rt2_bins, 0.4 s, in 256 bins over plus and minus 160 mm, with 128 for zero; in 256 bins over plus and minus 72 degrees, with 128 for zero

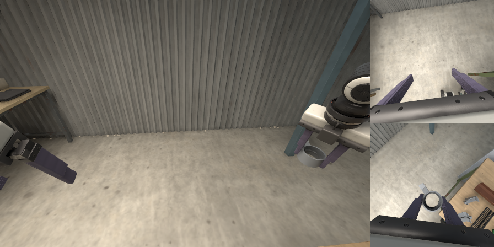R 444 -425 326, 22 -22 -95, -83 -55 -7, 57. L 388 280 392, 34 0 -94, 0 -100 0, 128. Base. Camera 158 -10 657, 83 -9 -54, -11 -99 0

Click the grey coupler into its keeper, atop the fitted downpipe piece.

0 128 128 128 128 128 128 162 128 128 128 128 128 128 0 28 129 128
